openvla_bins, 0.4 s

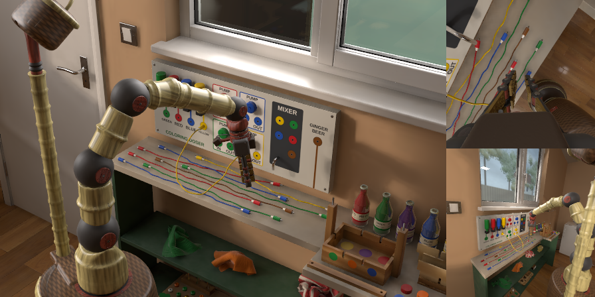R 87 108 2263, 17 86 48, -2 49 -87, 20. Base. Camera 1346, 0 -87 -50

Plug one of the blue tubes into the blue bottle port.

138 154 114 132 167 169 39 128 128 128
